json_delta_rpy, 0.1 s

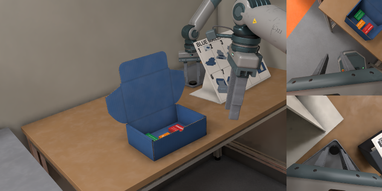R 458 -513 798, 0 0 -100, 100 -7 0, 47. L 396 288 1014, 17 0 -98, 0 -100 0, 50. Base. Camera 532 1077 1402, 11 -92 -38, -99 -8 -10

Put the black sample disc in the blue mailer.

{"right": {"grip": 0.06}}
